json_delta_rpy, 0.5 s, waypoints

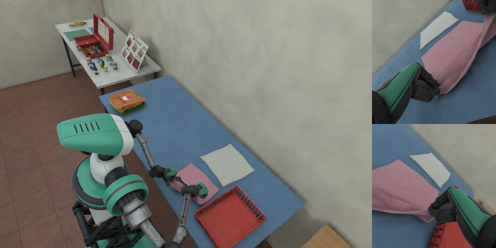R 447 -250 93, 5 1 -100, 98 17 5, 0, tips 15 45 123, 22 50 126, 4 51 126, -13 47 122, -28 49 109. L 388 -50 24, 5 2 -100, -100 -8 -5, 0, tips 15 -36 124, 21 -48 125, 2 -48 125, -13 -47 122, -28 -49 109. Base. Camera -104 -753 1395, 45 56 -70, 82 -57 7

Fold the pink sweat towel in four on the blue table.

{"right": {"position": {"x": -0.2, "y": 0.2, "z": 0.2}, "thumb": {"thumb_x": 5.3, "thumb_y": 36.6, "thumb_z": -22.6}, "index": {"index_x": -3.8, "index_y": -23.7, "index_z": -13.0}, "middle": {"middle_x": 1.2, "middle_y": -13.0, "middle_z": -6.8}, "ring": {"ring_x": 0.0, "ring_y": -0.1, "ring_z": 0.0}, "little": {"little_x": 0.1, "little_y": 0.0, "little_z": 0.0}}, "left": {"position": {"x": 4.9, "y": 7.1, "z": 26.9}, "rotation": {"roll": -0.1, "pitch": 0.0, "yaw": -4.8}, "thumb": {"thumb_x": 5.7, "thumb_y": -40.5, "thumb_z": -21.6}, "index": {"index_x": -2.9, "index_y": 23.3, "index_z": -12.1}, "middle": {"middle_x": 3.0, "middle_y": 10.5, "middle_z": -5.7}, "little": {"little_x": 0.0, "little_y": 0.1, "little_z": 0.0}}, "base": {"forward": 0.0, "left": -0.1, "turn_left": 0.0}}
